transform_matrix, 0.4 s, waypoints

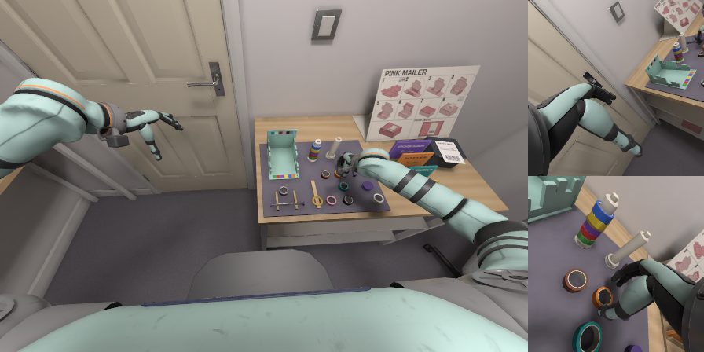R 475 -342 848, 1 0 -100, 98 -18 0, 48, tips 13 9 105, 20 69 105, 5 70 105. L 424 220 1098, 3 -19 -98, -93 36 -10, 81, tips 13 10 103, 18 -89 104, 3 -90 105. Base. Camera 93 -4 1434, 53 -3 -84, -6 -100 0
right matrix: 0.175 0.985 0.005 0.475 0.985 -0.175 0.001 -0.342 0.002 0.005 -1.000 0.848; gripper: 0.048; thumb: 0.013 0.009 0.105; index: 0.020 0.069 0.105; middle: 0.005 0.070 0.105
left matrix: -0.371 -0.928 0.029 0.424 -0.914 0.359 -0.191 0.220 0.167 -0.097 -0.981 1.098; gripper: 0.081; thumb: 0.013 0.010 0.103; index: 0.018 -0.089 0.104; middle: 0.003 -0.090 0.105
base: 0.000 0.000 0.000

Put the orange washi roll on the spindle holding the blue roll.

right matrix: 0.184 0.983 -0.004 0.474 0.983 -0.184 0.002 -0.343 0.001 -0.005 -1.000 0.825
left matrix: -0.370 -0.928 0.029 0.424 -0.914 0.359 -0.191 0.220 0.167 -0.097 -0.981 1.098
